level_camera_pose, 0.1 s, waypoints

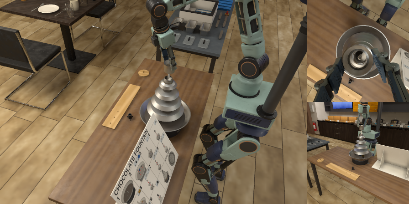R 98 636 931, 26 96 13, 44 0 -90, 57. Base. Camera 1777, 3 69 72, 100 -4 0
R525659483526596513544500410057 B500500500

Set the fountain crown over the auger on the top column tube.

R525666483526596513544500410052
